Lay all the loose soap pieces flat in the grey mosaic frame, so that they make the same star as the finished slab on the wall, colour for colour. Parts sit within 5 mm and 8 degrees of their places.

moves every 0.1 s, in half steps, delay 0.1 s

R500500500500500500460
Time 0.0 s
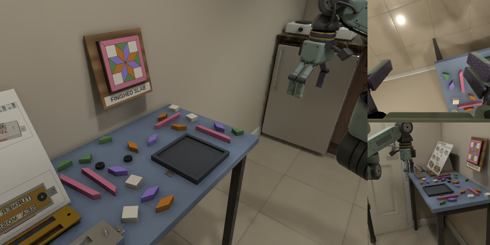C530 R593573427500600500418500442120e669549394

R487510508500502500460e494482498
R466524518500508500460e485462501
R439542532500514500460e468462525
R418554544500518500460e452478556
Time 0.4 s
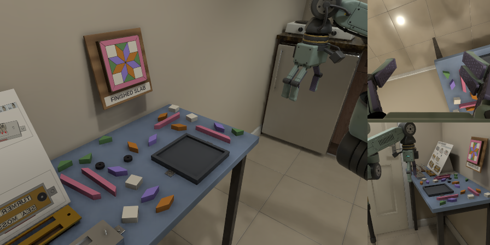C530 R585579431500600500415500448096e665544396

R404564552500520500460e437490574
R400566553502520501460e429502580
R400568553501520503460e426518581
R397568554501520503463e421524579
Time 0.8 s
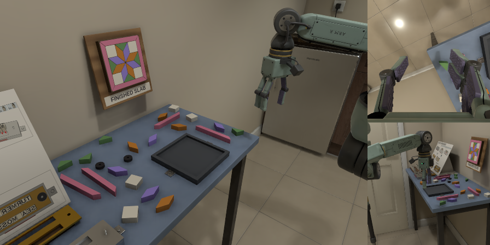C530 R567591441501600499409500459064e651544412

R400568553502520501500
R401566551504522501500
R403564550504520501500
R410560548501518503500
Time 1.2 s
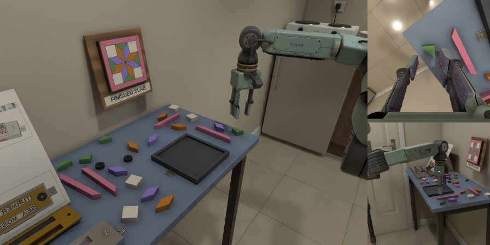C530 R545606453501600499403501474036e633548426

R423552540501516503500
R446538528501512503500
R470520515502506501500
R487508506
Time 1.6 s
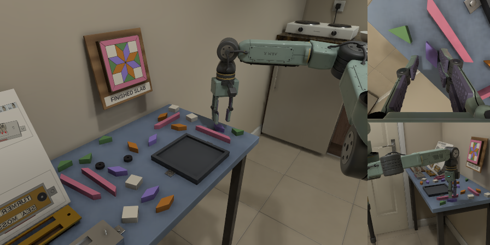C530 R535613458501600499402501481036e621552432

hold
R500500500
hold
R500508500
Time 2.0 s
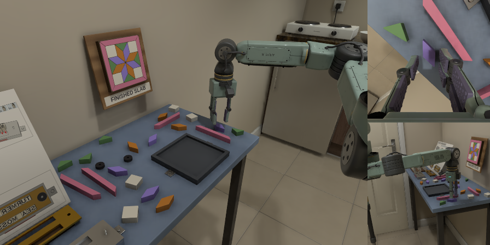C530 R535613458500600500402500481036e621552432

R501518498
R501526498
R500526500
R499520502
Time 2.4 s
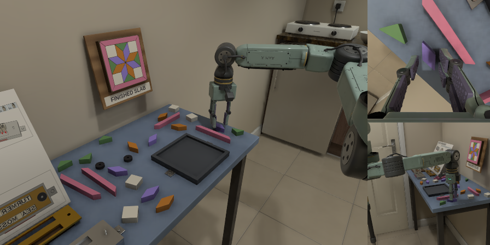C530 R535618458500600500402500481036e621554432

hold
R500502500
hold
R500500500502500501481
hold
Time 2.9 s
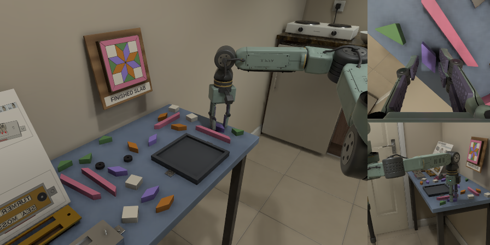C530 R535619458500600500402500481035e621555432

hold
hold
hold
hold
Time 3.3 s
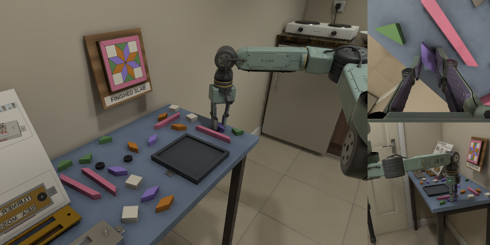C530 R535619458500600500402500481024e622555432

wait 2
R500480500
R499460496
R492452480499502502500
R481460458
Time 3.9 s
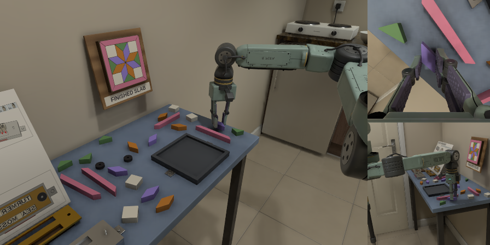C530 R535614457500600501402500481024e622552431

R467472428498504499500
R455480402
R450488390500504500500
R450494390500504500500
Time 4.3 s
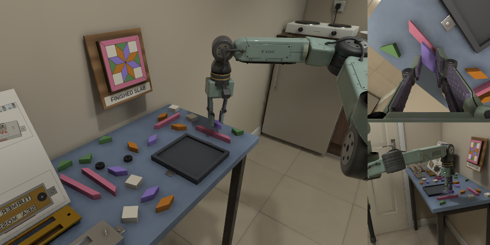C530 R527608441500600500401500483024e616547431

R450500390498506499500
R450502390
R452504393497504501500e437512512
R458506406499504502500e441518512
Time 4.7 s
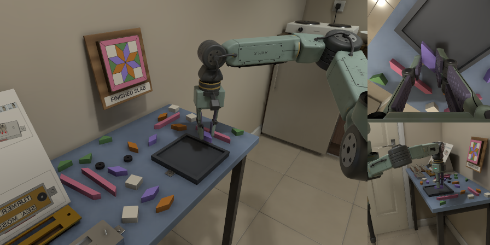C530 R516608417500600500401500487024e605545433

R467510428e451514509
R480508453500502500500
R491506478
hold
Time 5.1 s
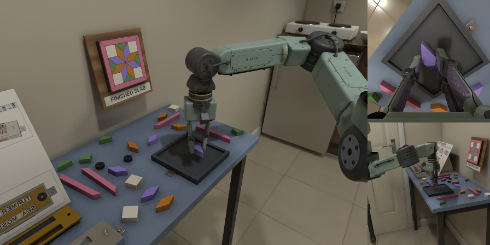C530 R511610406500600501401500489024e597546434

R500500500
hold
hold
hold
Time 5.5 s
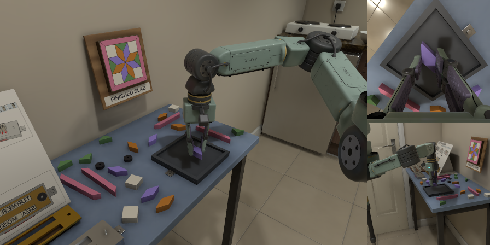C530 R511610405500600500401500489024e597546434

R499502502
R501508503
R501512504
R501512503
R499510502
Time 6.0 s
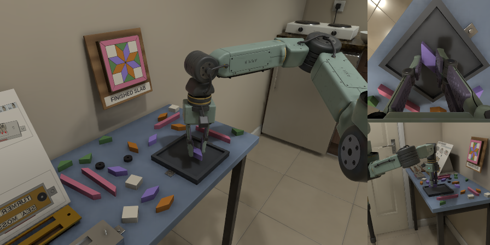C530 R511612406500600500401500489024e597547434

R500512500
R500512500
R500512500
R500512500
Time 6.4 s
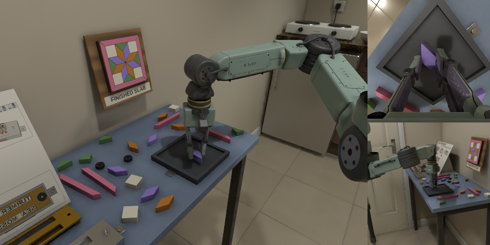C530 R511614406500600500401500489024e597548435

R500512500
R500510500
R500506500
hold
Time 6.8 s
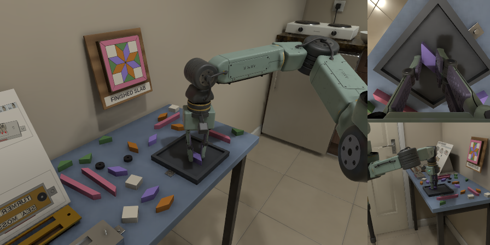C530 R511616406500600500401500489024e597549435

hold
R500500500500500500510
R500500500500500500508
hold
hold
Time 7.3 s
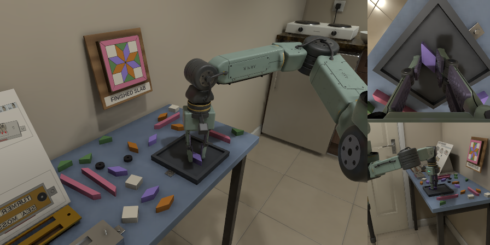C530 R511616406500600500401500489032e597549435

hold
hold
R500484500500500500504
R497470497
R482472479500508500500
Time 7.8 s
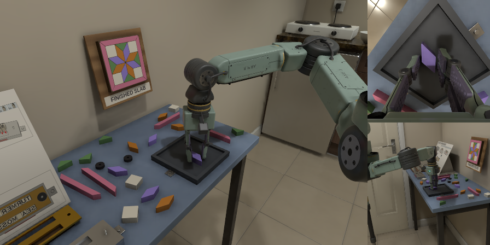C530 R511613406500600500401500489036e597548434

R464488456500516500500
R441496430500524500500
R426498412500530500500
R419498403500532500500e379512483
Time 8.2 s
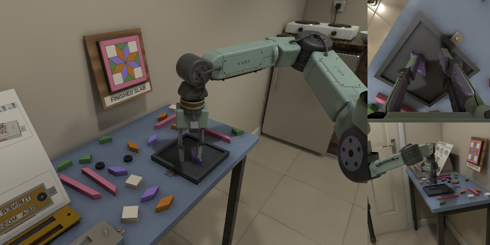C530 R500611393500600500400500505036e581544432

R420500406500532500500e383522478
R423504409497532501500e389508465
R431504418499528502500e408494461
R448506436499522502500
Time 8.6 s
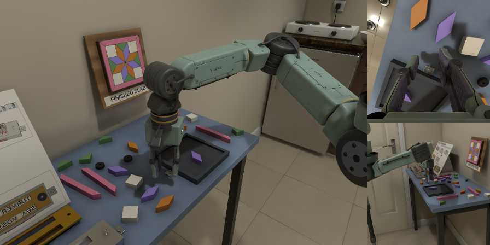C530 R485612374501600500404500527036e559546426

R465508459499514502500
R484506480499508502500
R494502494
hold
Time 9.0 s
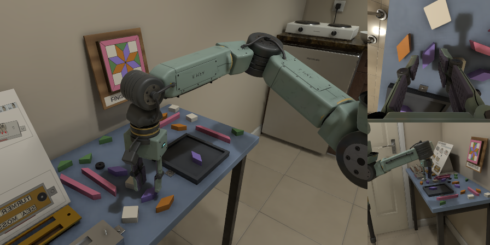C530 R480613369500600500406500533036e552546423

hold
R502512501500500500500
R504522501
R504528501
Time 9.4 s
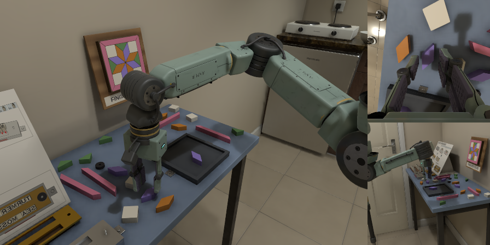C530 R480615369500600500406500533036e552547423

R502524501
R500516500
hold
hold
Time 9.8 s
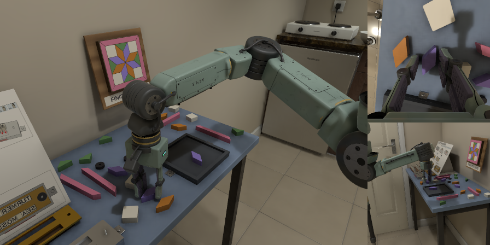C530 R480619369500600500406500533036e552548423

hold
R500500500500500500482
hold
hold
hold
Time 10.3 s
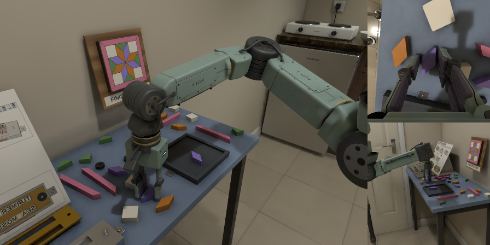C530 R480619369500600500406500533024e552548423

hold
hold
hold
hold
R500478500
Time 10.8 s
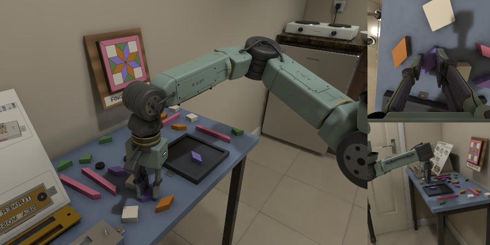C530 R480619369500600500406500533024e552548423

R501460503500502500500
R509454518500506500500
R520464541500510500500
R533474570500516500500
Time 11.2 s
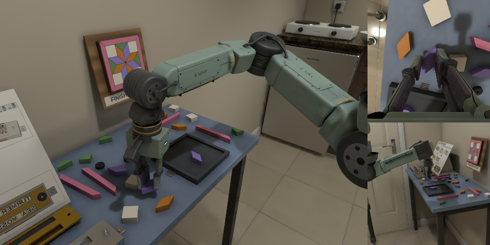C530 R482611373499600500407500537024e556545424

R545480591501522498500
R550488601501524498500
R552496604501526498500
R549504599500524500500
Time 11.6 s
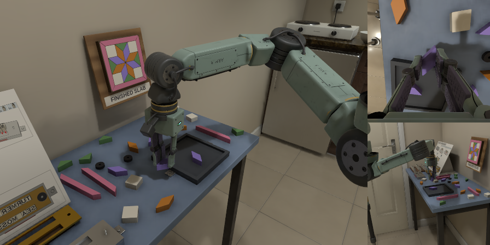C530 R493608395500600500415500553024e574544430

R545508591500522500500
R534510568501516498500
R523510546501512498500
R511506523
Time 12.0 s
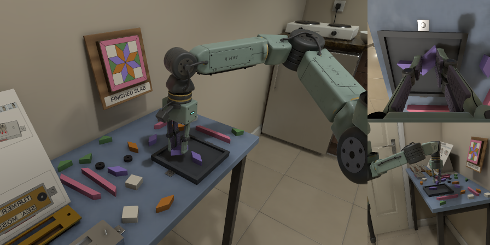C530 R499610407500600500421500562024e586545433

hold
hold
hold
R500502500
R502508501
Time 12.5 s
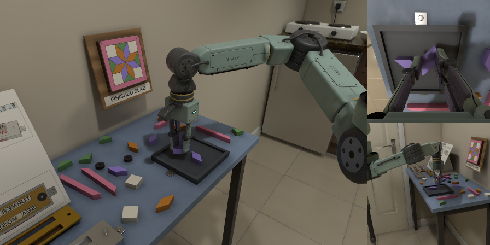C530 R500610408500600500422500562024e586545433

R502512501
R502512501
R500512500
R500512500
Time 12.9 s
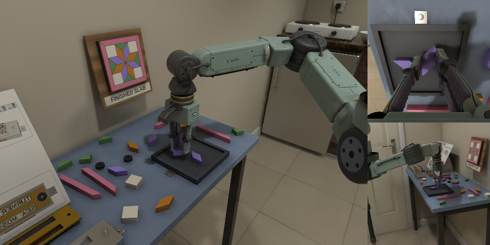C530 R500612408500600500422500562024e587546434

R500512500
R500512500
R500512500
R500512500
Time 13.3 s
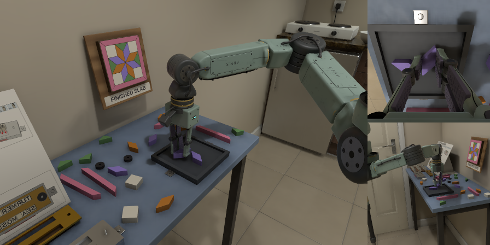C530 R500615408500600500422500562024e586547434

R500508500
R500504500
hold
hold
R500500500500500500510
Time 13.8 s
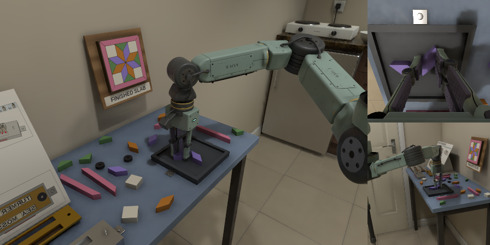C530 R500616408500600500422500562024e586548434

R500500500500500500507
hold
hold
hold
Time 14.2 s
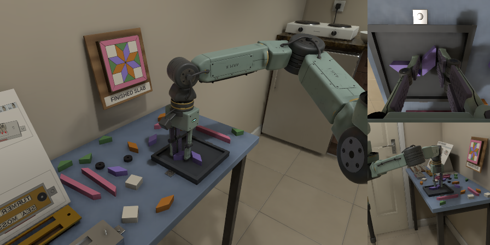C530 R500616408500600500422500562031e586548434

hold
R499486502
R501470498
R502458482
R505456461
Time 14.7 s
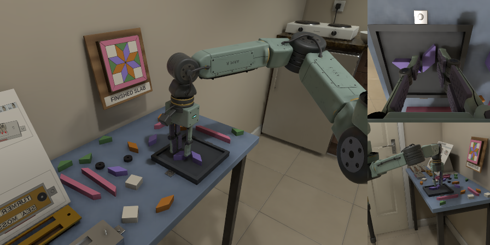C530 R500610406500600500422500562031e587545433

R508462433e484502499
R509472417e475508500
R508488425e475502498
R506496443e481490494
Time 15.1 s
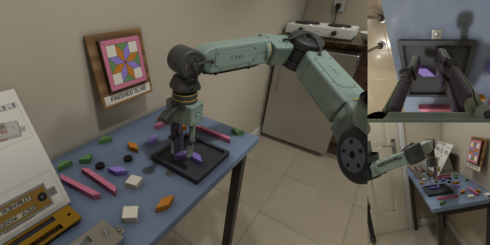C530 R502605393500600500422500562031e583545433

R504500470e489496496
Re496504501
hold
hold
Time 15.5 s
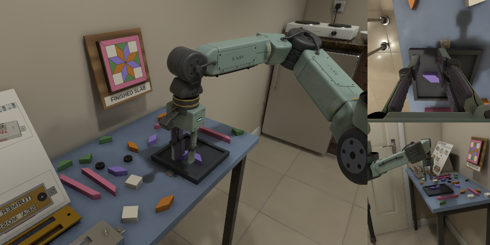C530 R502605389500600500422500562031e581544432

B501501500
B507506500
R500502500 B517515500
B527524500
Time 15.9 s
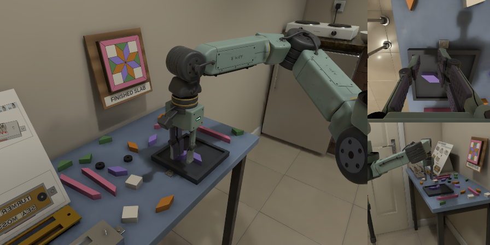C530 R497605390500600500422500562031e578544433

B531528501
B529525501
B518516500
hold
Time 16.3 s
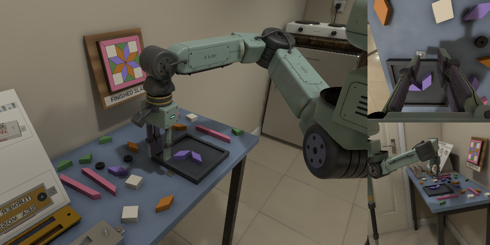C530 R483606393500600500422501562031e563544437

hold
hold
hold
hold
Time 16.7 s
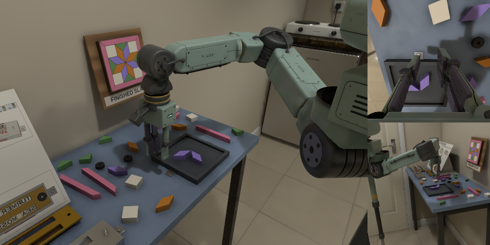C530 R484605393500600500422500562031e564544436

hold
R506506477500510500505
R513514449500522500500
R521520418500536500500e467512497
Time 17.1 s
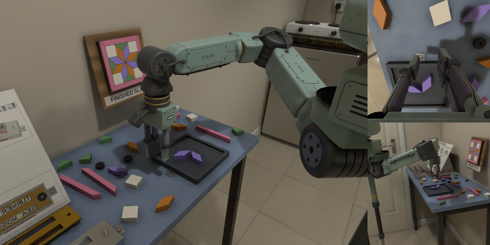C530 R486607388500600500426500568036e562543436

R524522405500544500500e455514495
R524526398500546500500
R523524406500542500500e448496485
R518518428500532500500e452520492
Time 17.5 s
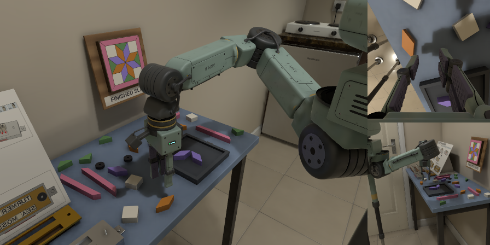C530 R491612366500600501452499588036e552544434

R512512453498522499500e464522494
R504506476498512499500
R503502491
hold
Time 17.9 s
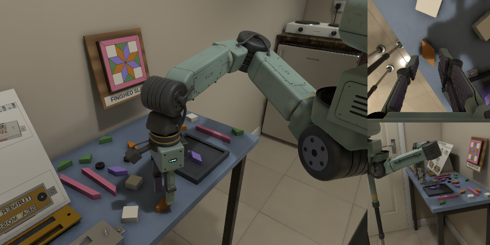C530 R492613362500600500459500591036e547546433

hold
R497512501
R497524503
R499528502
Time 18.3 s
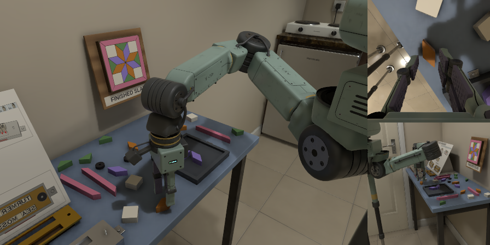C530 R492615362500600500459500591036e547548433

R500522500499498502500
R500514500
hold
hold
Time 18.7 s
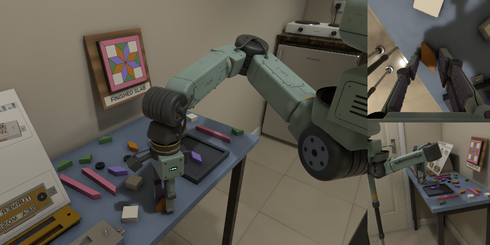C530 R491619362500600500458500591036e547549434

hold
R500500500500500500482
hold
hold
hold
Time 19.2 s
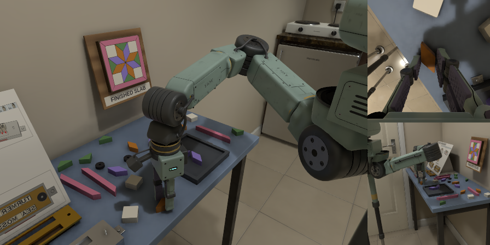C530 R491619362500600500458500591024e547549434

hold
hold
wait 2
R500480500
R501460503
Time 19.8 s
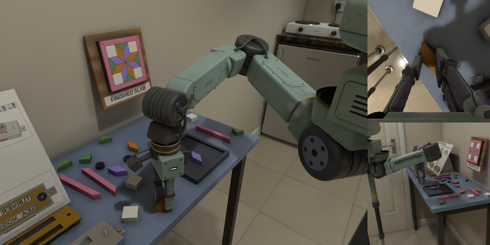C530 R492617362500600500458500591024e547549434

R506454521500494500500
R514464545501486498500
R525474576501476498500
R533482597500468500500
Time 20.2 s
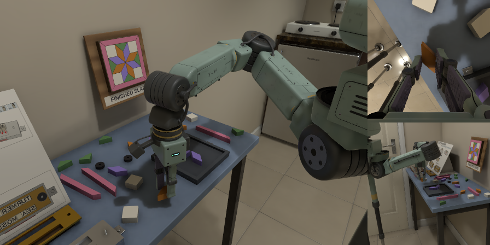C530 R494610371500600500450500587024e557548436

R537490610500464500500
R537498610501464498500
R536504607503466499500
R533506597503468499500
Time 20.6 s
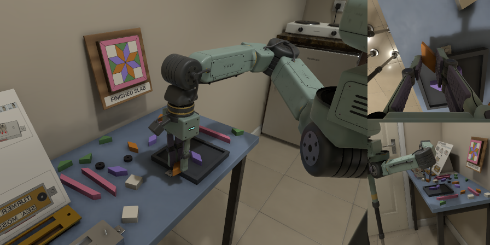C530 R502608393500600499430500572024e579555441

R526508574503476499500
R515510549502484501500e535528501
R507508523e515518501
hold
